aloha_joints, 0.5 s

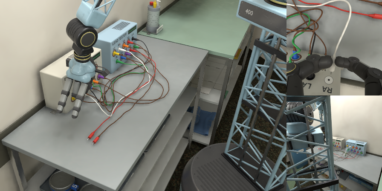R joints 23 64 9 86 -32 31 -35, 767 -263 110, 1 -15 -99, 73 67 -10, 3, tips 0 -15 158, 30 126 156, 0 11 160, -30 126 156. Torso joints 755. Base. Camera 1048 683 790, -42 -71 -57, -87 48 4
[0.408, 1.117, 0.154, 1.498, -0.561, 0.542, -0.609, 0.02, 0.000, -0.015, 0.158, 0.030, 0.126, 0.156, 0.000, 0.011, 0.160, -0.030, 0.126, 0.156, 0.755, 0.000, 0.000, 0.000]

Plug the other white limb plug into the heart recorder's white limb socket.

[0.405, 1.127, 0.148, 1.486, -0.553, 0.546, -0.594, 0.00, 0.000, -0.005, 0.151, 0.030, 0.126, 0.156, 0.000, -0.006, 0.150, -0.030, 0.126, 0.156, 0.755, 0.000, 0.000, 0.000]
